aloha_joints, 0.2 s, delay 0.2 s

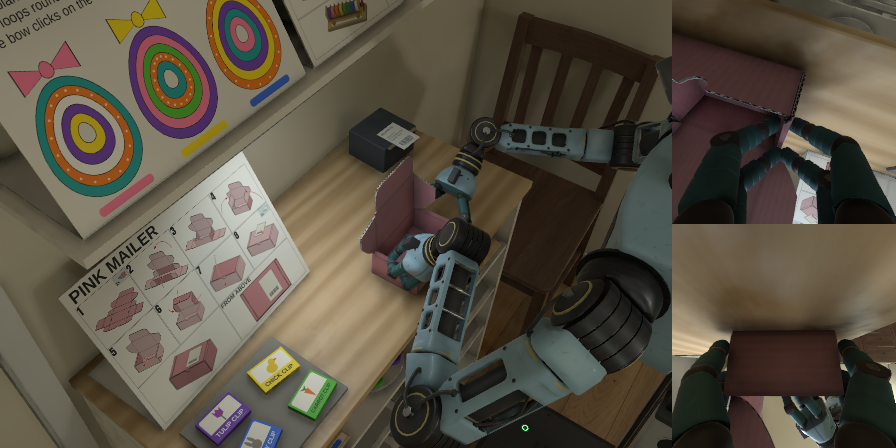R joints 25 37 -37 92 -85 68 19, 460 -76 36, -1 82 -57, -100 -1 0, 112, tips 19 -64 132, 19 64 131, -19 66 131, -19 -67 130. L joints 31 37 -60 128 -164 87 172, 446 80 65, 58 -11 -80, -17 95 -25, 5, tips 18 11 129, 19 -9 130, -19 -9 129, -19 2 128. Torso joints 702. Base. Camera 46 809 1066, 41 -54 -73, -80 -60 -1
[0.543, 0.644, -1.039, 2.230, -2.862, 1.512, 3.010, 0.04, 0.018, 0.011, 0.129, 0.019, -0.009, 0.130, -0.019, -0.009, 0.129, -0.019, 0.002, 0.128, 0.434, 0.654, -0.640, 1.604, -1.488, 1.183, 0.327, 1.00, 0.019, -0.064, 0.132, 0.019, 0.064, 0.131, -0.019, 0.066, 0.131, -0.019, -0.067, 0.130, 0.702, 0.000, 0.000, 0.000]

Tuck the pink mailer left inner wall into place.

[0.534, 0.641, -1.046, 2.204, -2.864, 1.492, 3.007, 0.00, 0.019, -0.007, 0.120, 0.017, 0.021, 0.111, -0.019, 0.017, 0.113, -0.019, -0.020, 0.113, 0.436, 0.652, -0.640, 1.600, -1.487, 1.184, 0.326, 1.00, 0.019, -0.064, 0.132, 0.019, 0.064, 0.132, -0.019, 0.064, 0.132, -0.019, -0.065, 0.131, 0.702, 0.000, 0.000, 0.000]
